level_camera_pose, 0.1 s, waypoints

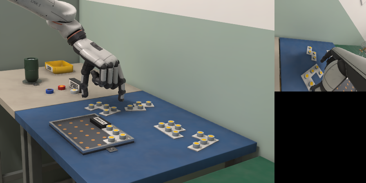R -102 391 1239, 2 100 -1, 96 -2 -27, 73, tips 21 2 177, 22 131 179, 9 62 105, -14 57 94, -30 55 85. Base. Camera 449, 1 29 96, 100 -4 0
R474598560502600499596498473073t500500500i500500500m500500500r500500500l500500500 B500500500

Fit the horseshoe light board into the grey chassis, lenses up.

R474601560502600500597498475072l501500500
